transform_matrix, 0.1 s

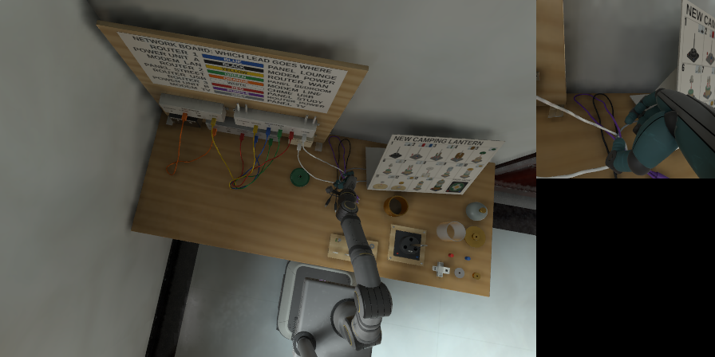R 589 126 116, 34 36 -87, 77 -64 4, 13, tips 14 21 90, 15 58 91, 5 36 62. Base. Camera 292 380 1356, 19 2 -98, 19 -98 1
matrix: 0.543 0.770 0.336 0.589 0.684 -0.637 0.356 0.126 0.488 0.036 -0.872 0.116; gripper: 0.013; thumb: 0.014 0.021 0.090; index: 0.015 0.058 0.091; middle: 0.005 0.036 0.062
base: 0.000 0.000 0.000

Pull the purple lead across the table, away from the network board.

matrix: 0.566 0.753 0.335 0.656 0.662 -0.658 0.360 0.127 0.491 0.018 -0.871 0.108
